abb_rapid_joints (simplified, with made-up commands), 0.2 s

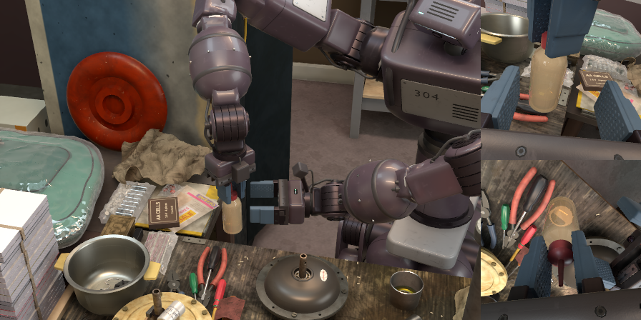R joints -22 137 33 108 117 -57 153, 623 -345 179, -1 0 -100, -89 46 1, 24. L joints 121 13 -112 93 -34 -53 -41, 589 -303 144, 43 -90 -1, -90 -43 1, 76. Torso joints 125. Camera 1664 220 1072, -73 -38 -56, -45 89 -1
T_ROB_R: MoveAbsJ [-22.3,136.5,32.7,108.1,117.0,-56.5,153.3], v10, fine, tool0;
T_ROB_R: g_MoveTo 23.8;
T_ROB_L: MoveAbsJ [121.2,13.0,-111.5,93.2,-34.5,-52.9,-41.2], v10, fine, tool0;
T_ROB_L: g_MoveTo 76.1;
Set_torso [124.6];

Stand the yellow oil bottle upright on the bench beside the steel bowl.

T_ROB_R: MoveAbsJ [-27.1,137.2,33.4,99.8,119.7,-56.5,145.3], v300, fine, tool0;
T_ROB_R: g_MoveTo 19.6;
